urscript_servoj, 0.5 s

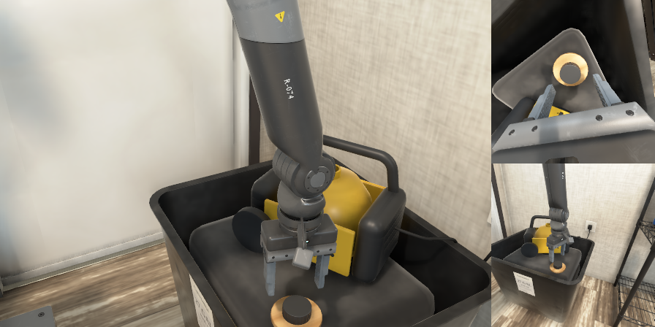R joints 6 81 1 83 -2 17 -78, 623 -58 216, 0 0 -100, -96 28 0, 74. Camera 285 -517 758, 41 77 -49, 88 -47 1
servoj([0.1082, 1.4053, 0.0099, 1.4410, -0.0295, 0.2905, -1.3678])
rq_move(82)

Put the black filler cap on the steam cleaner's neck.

servoj([0.1173, 1.5265, 0.0135, 1.3032, -0.0401, 0.3076, -1.3679])
rq_move(96)
